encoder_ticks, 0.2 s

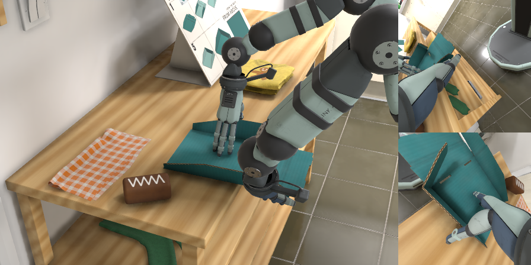R joints 129 0 21 75 4 -53 -82, 548 -86 824, 3 -39 -92, -4 92 -39, 81, tips 12 -4 105, 24 121 81, 2 133 80, -15 120 84. L joints 155 10 -9 126 -19 -30 -91, 375 208 812, 0 25 -97, -3 97 25, 24, tips 47 -88 62, 22 -120 82, 4 -129 86, -15 -121 82. Torso joints 563. Base. Camera 184 941 1502, 35 -77 -53, -91 -40 -2
3517,2047,2286,2904,2089,1450,1111,81,12,-4,105,24,121,81,2,133,80,-15,120,84,3813,2162,1950,3479,1828,1702,1015,24,47,-88,62,22,-120,82,4,-129,86,-15,-121,82,563,0,0,2048

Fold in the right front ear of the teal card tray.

3507,2020,2272,2891,2107,1443,1117,81,12,-4,105,25,124,77,1,127,88,-12,124,78,3807,2163,1952,3472,1827,1700,1017,24,47,-88,62,22,-121,81,3,-128,86,-15,-121,81,562,0,0,2048
